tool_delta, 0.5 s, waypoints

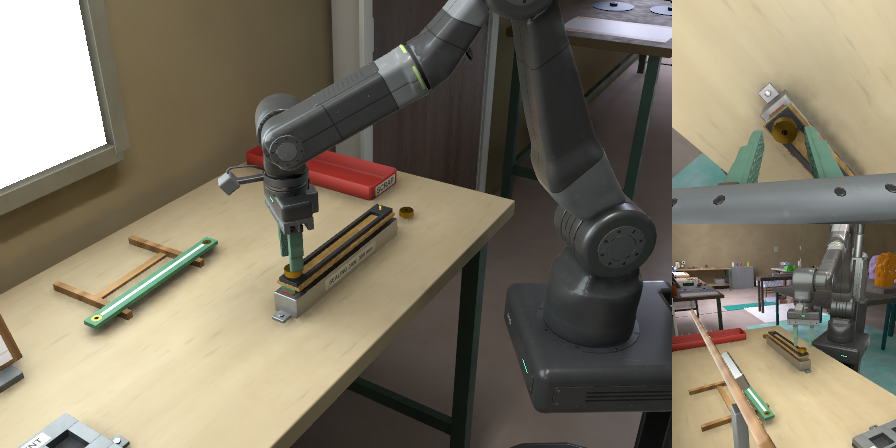R -87 604 975, 0 100 0, -34 0 94, 41. Base. Camera 705, -1 49 87, 100 3 0

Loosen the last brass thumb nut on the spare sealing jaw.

R499500523500501500499 B500500500
